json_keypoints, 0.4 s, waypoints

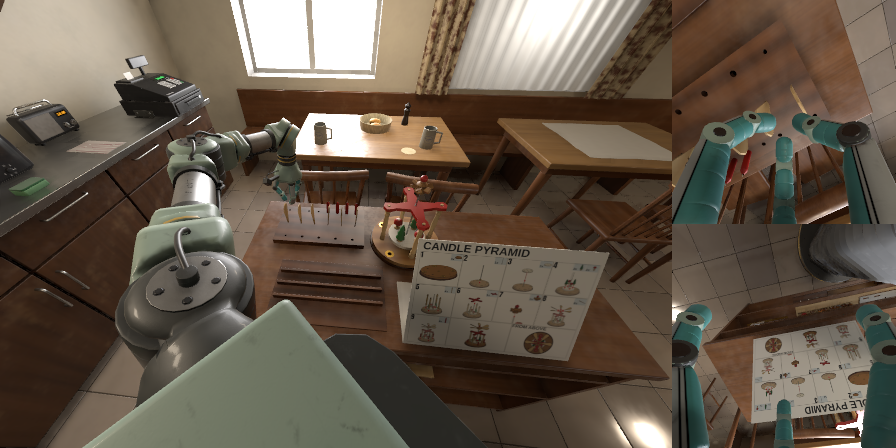R 402 -204 391, 0 0 -100, 0 100 0, 142, tips 0 -82 147, 71 41 147, -71 41 147. L 397 669 151, -6 6 -100, -66 75 8, 20, tips 0 18 146, 15 -9 146, -15 -9 146. Base. Head 48 44. Camera 80 63 668, 48 53 -70, 74 -67 0
{"right": {"points": [402.1, -203.8, 511.3, 401.9, -285.0, 391.4, 401.8, -122.9, 391.3], "thumb": [0.0, -81.8, 146.7], "index": [70.7, 40.8, 146.7], "middle": [-70.7, 40.8, 146.7]}, "left": {"points": [404.8, 662.6, 270.2, 384.2, 684.2, 152.3, 410.3, 654.5, 149.0], "thumb": [0.0, 18.0, 146.3], "index": [15.4, -9.0, 146.4], "middle": [-15.4, -8.7, 146.4]}, "base": [0.0, 0.0, 0.000], "head": [0.834, 0.775]}

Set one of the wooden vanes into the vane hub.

{"right": {"points": [402.1, -204.1, 511.3, 401.9, -285.1, 391.3, 402.0, -123.0, 391.3]}, "left": {"points": [395.8, 675.7, 253.2, 374.2, 697.5, 135.5, 401.2, 668.5, 131.9], "thumb": [0.0, 17.8, 146.0], "index": [15.2, -8.5, 146.5], "middle": [-15.2, -8.6, 146.3]}, "base": [-0.3, 0.4, 0.000]}
